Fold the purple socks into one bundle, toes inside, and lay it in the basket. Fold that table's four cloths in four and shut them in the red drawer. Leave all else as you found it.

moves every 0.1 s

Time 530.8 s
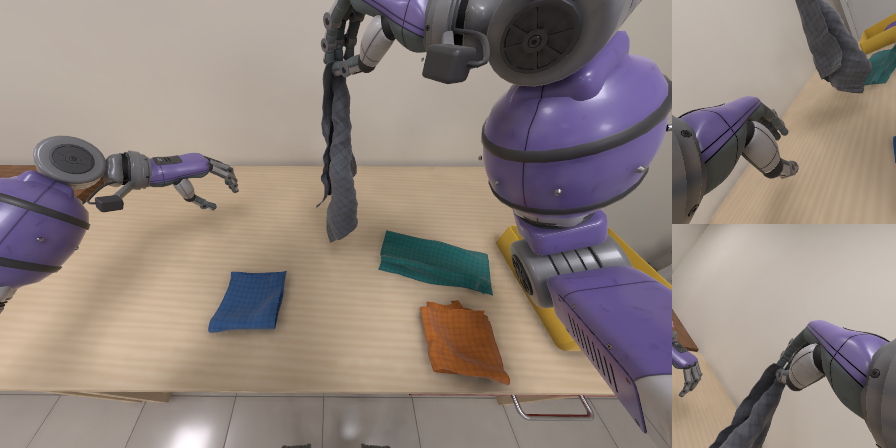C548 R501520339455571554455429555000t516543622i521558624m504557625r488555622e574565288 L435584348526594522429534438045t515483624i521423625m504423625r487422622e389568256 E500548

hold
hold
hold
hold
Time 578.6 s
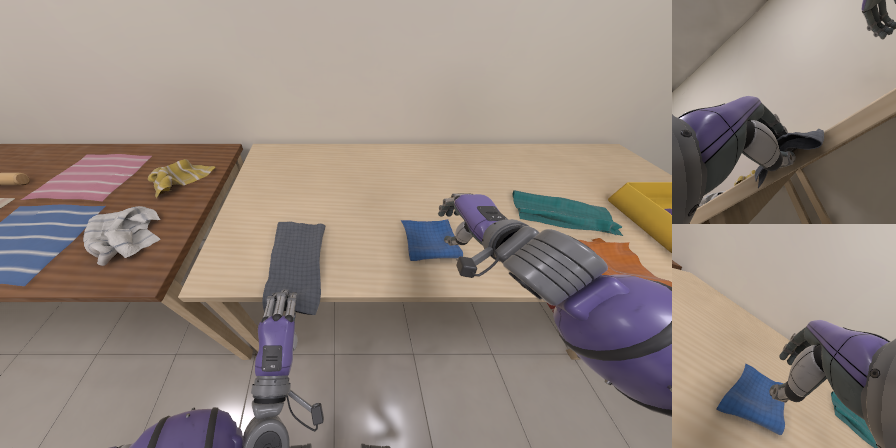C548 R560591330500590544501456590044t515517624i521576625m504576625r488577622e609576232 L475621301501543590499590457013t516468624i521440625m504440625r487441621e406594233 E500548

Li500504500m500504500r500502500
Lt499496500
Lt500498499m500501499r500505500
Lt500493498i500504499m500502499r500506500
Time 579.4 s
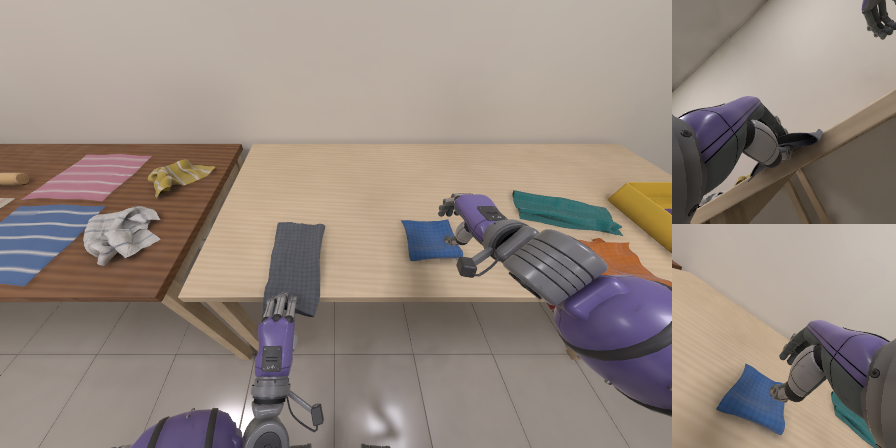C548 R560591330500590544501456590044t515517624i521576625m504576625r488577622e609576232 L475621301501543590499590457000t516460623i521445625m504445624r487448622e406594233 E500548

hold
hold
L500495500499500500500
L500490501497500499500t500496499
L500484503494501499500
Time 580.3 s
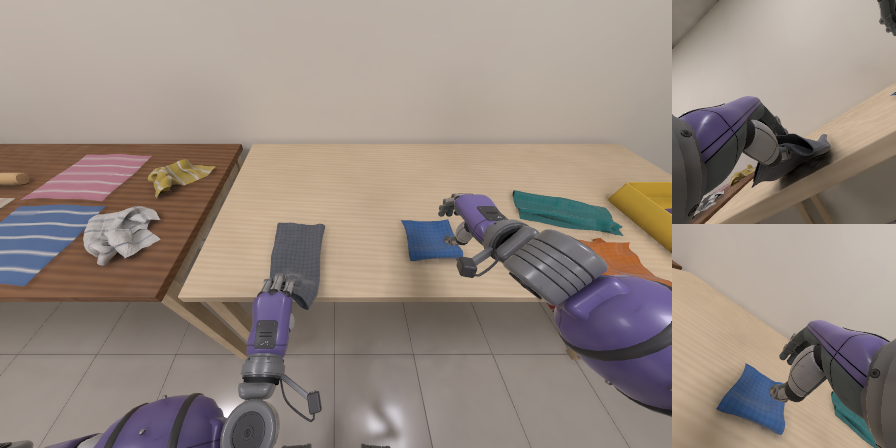C548 R560591330500590544501456590044t515517624i521576625m504576625r488577622e609576232 L475610305501557582500582443000t515460623i521445625m504445624r487449622e401590235 E500548

L500481516488500500500t500498499i500502499
L500483517488500500500
L500485517488500500500t500498500
L500487518488500500500t500497499
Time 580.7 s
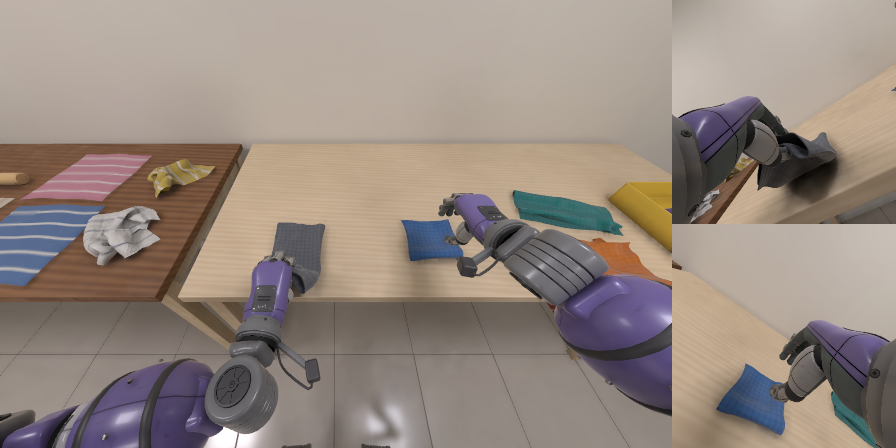C548 R560591330500590544501456590044t515517624i521576625m504576625r488577622e609576232 L475602312501573569499569427000t515460623i521446624m504445624r487449622e400588241 E500548

L500489519487500500500t500495499i499503499
L500491519486500500500t500496499e503494525
L500492519486500500500
L500493518487500500500t501497499
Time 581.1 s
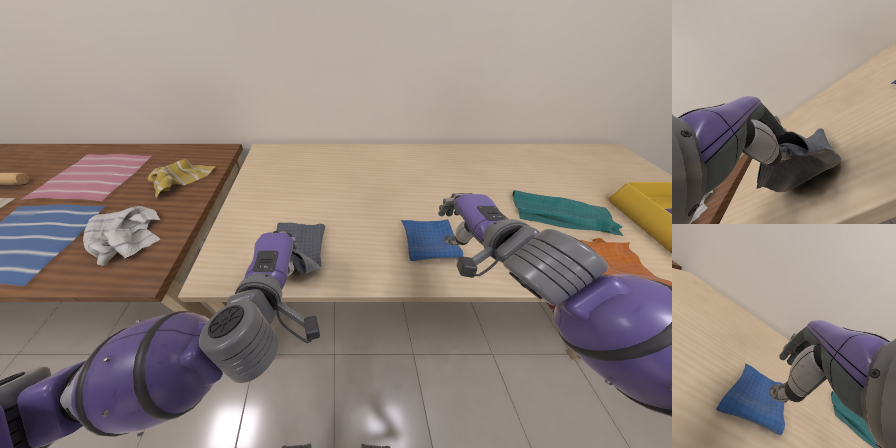C548 R560591330500590544501456590044t515517624i521576625m504576625r488577622e609576232 L475599320501585553499553415000t515460623i521445624m504445624r487449622e402586251 E500548

L500494519487500500500t500498500i500502500
L500496519486500500500t500499500
L500498518486500500500i500501500
L500499518486499499500t501500500m500501501r500501500
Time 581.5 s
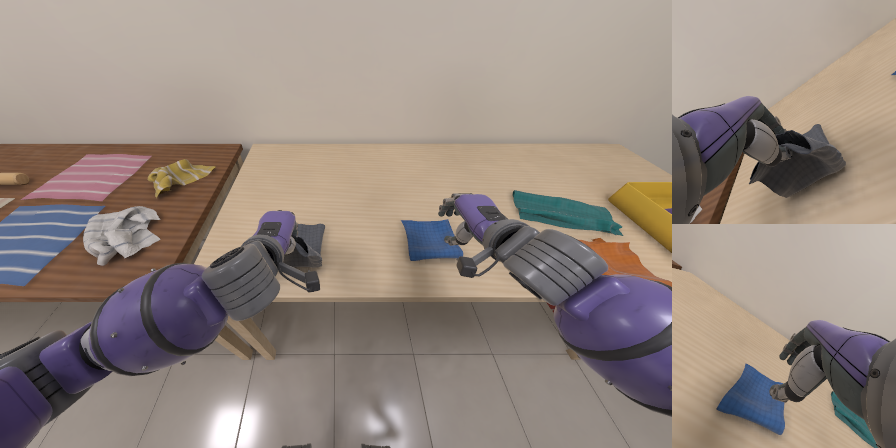C548 R560591330500590544501456590044t515517624i521576625m504576625r488577622e609576232 L475598326500593537499537407000t515460624i521446625m504445624r487449622e405583261 E500548

L500500517487499499500t500501500e508491522
L500501517487500500500e508491521
L500502517487500500500e510493519
L500503517486499500500e512493518
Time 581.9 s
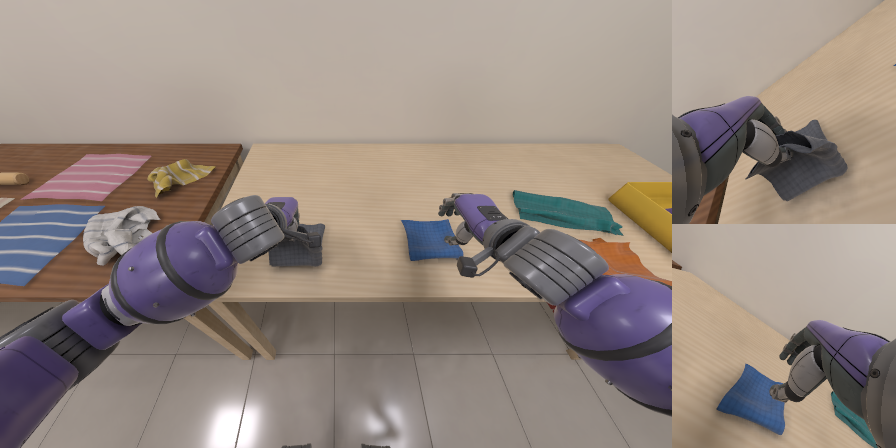C548 R560591330500590544501456590044t515517624i521576625m504576625r488577622e609576232 L475599334500599515500515401001t515462624i521446625m504446625r487450622e409580270 E500548

L500503517487499500500
L500504517487500500500t500501501
L500505517487500500500
L499506518487499500500
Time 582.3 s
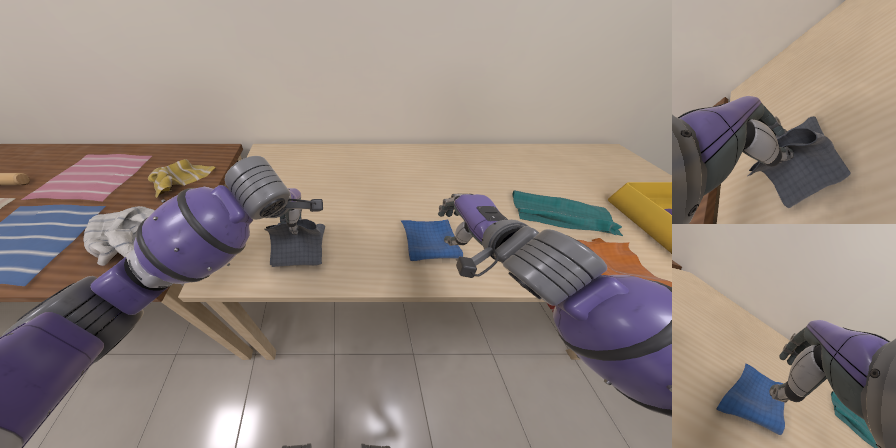C548 R560592330500590544501456590044t515517624i521576625m504576625r488577622e609576232 L475601339500600498500498400001t515463624i521446625m504446625r487450622e415577277 E500548

L499508518487499500500t500499500r500501500
L499510519487499499500
L500511519487499499500
L500514518487499500500
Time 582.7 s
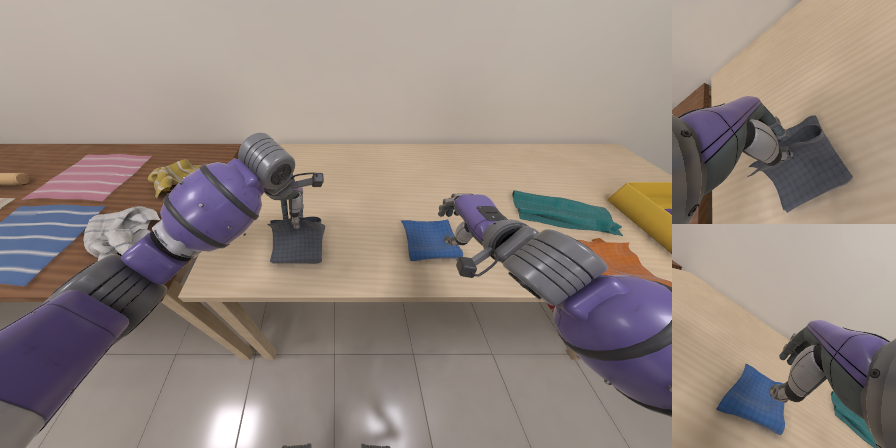C548 R560592330500590544501456590044t515517624i521576625m504576625r488577622e609576232 L475605347501597477502477403001t515462625i521446625m504446625r487451622e422574284 E500548

L500515516488499500500
L499517515489499500500
L499518513490499499500
L500516510493499499500
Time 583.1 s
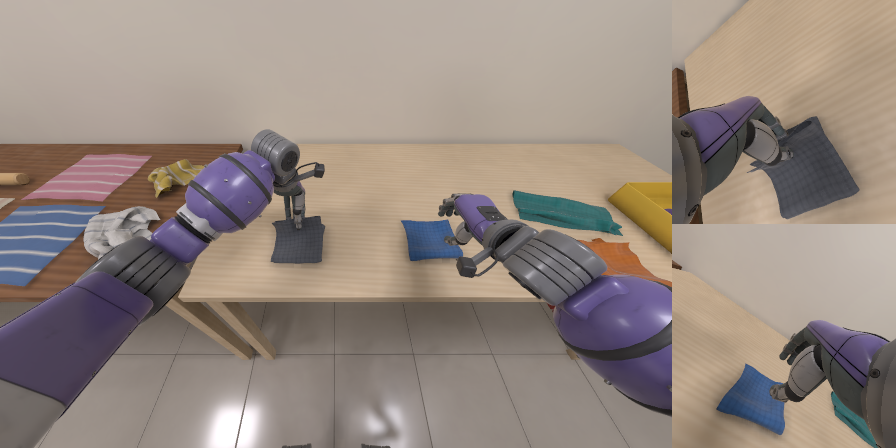C548 R560592330500590544501456590044t515517624i521576625m504576625r488577622e609576232 L475613353502591459503459409001t515462625i521446625m504446625r487451622e431571289 E500548

L500512506496499500500
L500507503498499500500
hold
L500500500500500500500
hold
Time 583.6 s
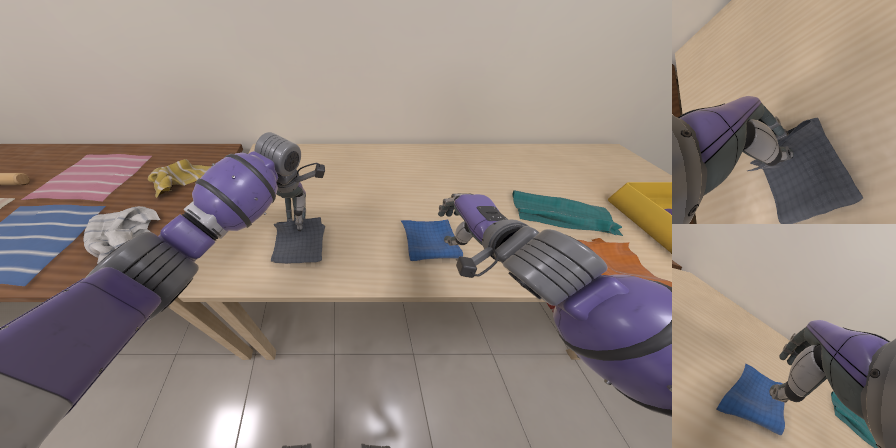C548 R560591330500590544501456590044t515517624i521576625m504576625r488577622e609576232 L475615354502590456504456410001t515462625i521446625m504446625r487451622e434570291 E500548

hold
L500500500500502500500
L500500500500504500500
L500501501499506501500
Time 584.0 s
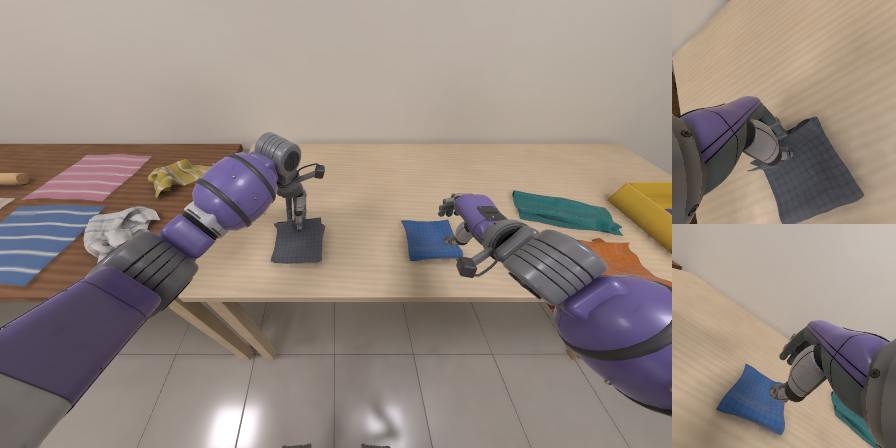C548 R560592330500590544501456590044t515517624i521576625m504576625r488577622e609576232 L475615354501590456501456410001t515462625i521446625m504446625r487451622e434570291 E500548

L500501501499508501500
L500501501499509500500
L500501501499509500500
L501501501499509500500
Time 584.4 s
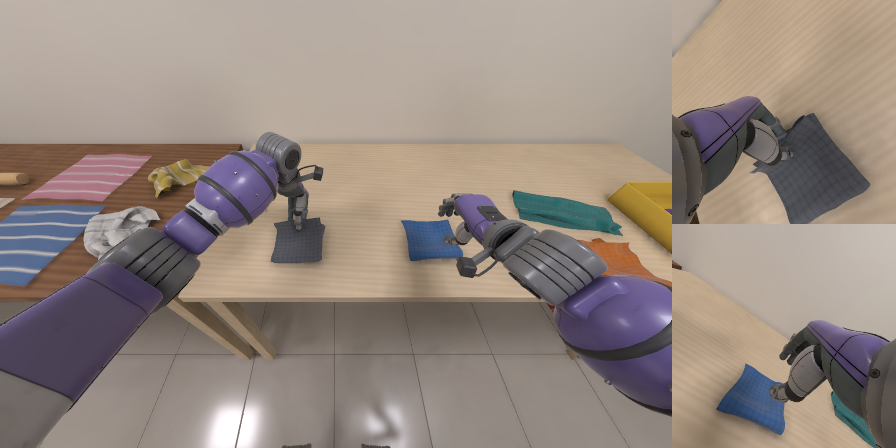C548 R560592330500590544501456590044t515517624i521576625m504576625r488577622e609576232 L475616354494589455489454412001t515462625i521446625m504446625r487451622e434569292 E500548

L501501502499509500500
L500501501499507500500
L500500500499505500500
L500500500
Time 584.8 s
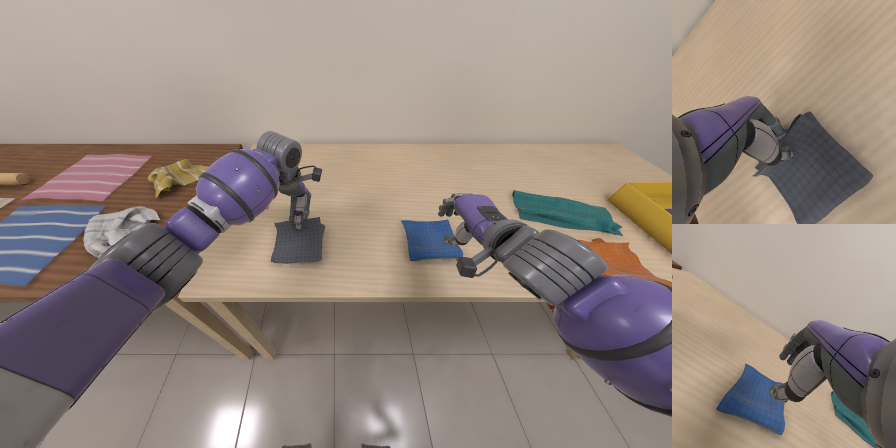C548 R560592330500590544501456590044t515517624i521576625m504576625r488577622e609576232 L475616355490588454481453414001t515462625i521446625m504446625r487451622e435568292 E500548

hold
hold
hold
L500500502506500499500i500500501r500499500
L500500504511500498500t500501500i500498501m500498500r500496500
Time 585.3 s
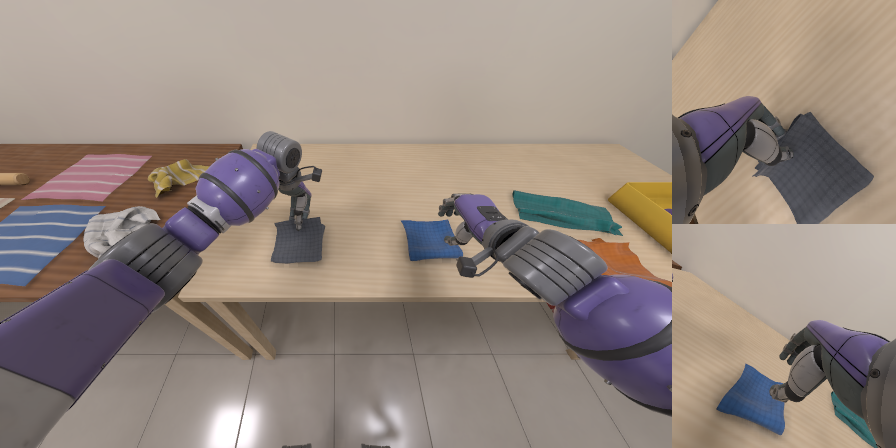C548 R560592330500590544501456590044t515517624i521576625m504576625r488577622e609576232 L475616355490589455480454413001t515462625i521446625m504446625r487451622e434569292 E500548

L500501505511500498500t500506500i500493500m500492500r500488500
L500500505509500498500t500501500i500497500m500497500r500492500
L500500504508500498500t500505500i500493500m500494500r500492500
L499500504507500499500t500502500i500498500m500498500
